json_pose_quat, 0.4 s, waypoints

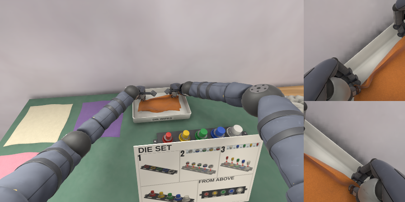R 732 -131 33, 11 8 -99, 97 19 13, 0, tips 17 46 121, 21 61 126, 4 59 125, -13 55 122, -27 57 109. L 711 54 32, 12 -9 -99, -99 8 -13, 0, tips 16 -42 124, 21 -55 126, 3 -51 125, -13 -52 122, -28 -54 110. Base. Head 0 48. Camera 129 0 660, 67 0 -74, 0 -100 0
{"right": {"position": [0.732, -0.131, 0.033], "rotation": [0.020, 0.632, 0.772, 0.066], "gripper": 0.000, "thumb": [0.017, 0.046, 0.121], "index": [0.021, 0.061, 0.126], "middle": [0.004, 0.059, 0.125], "ring": [-0.013, 0.055, 0.122], "little": [-0.027, 0.057, 0.109]}, "left": {"position": [0.711, 0.054, 0.032], "rotation": [0.015, -0.673, 0.736, -0.075], "gripper": 0.000, "thumb": [0.016, -0.042, 0.124], "index": [0.021, -0.055, 0.126], "middle": [0.003, -0.051, 0.125], "ring": [-0.013, -0.052, 0.122], "little": [-0.028, -0.054, 0.110]}, "base": [0.000, 0.000, 0.000], "head": [0.000, 0.839]}

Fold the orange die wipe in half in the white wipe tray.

{"right": {"position": [0.734, -0.131, 0.034], "rotation": [0.020, 0.631, 0.772, 0.066], "gripper": 0.021, "thumb": [0.014, 0.026, 0.124], "index": [0.022, 0.065, 0.125], "middle": [0.004, 0.066, 0.125], "ring": [-0.013, 0.065, 0.122], "little": [-0.027, 0.067, 0.109]}, "left": {"position": [0.714, 0.054, 0.033], "rotation": [0.016, -0.673, 0.736, -0.076], "gripper": 0.017, "thumb": [0.015, -0.029, 0.124], "index": [0.021, -0.064, 0.126], "middle": [0.004, -0.065, 0.125], "ring": [-0.013, -0.065, 0.122], "little": [-0.027, -0.065, 0.110]}, "base": [0.000, 0.000, 0.001]}
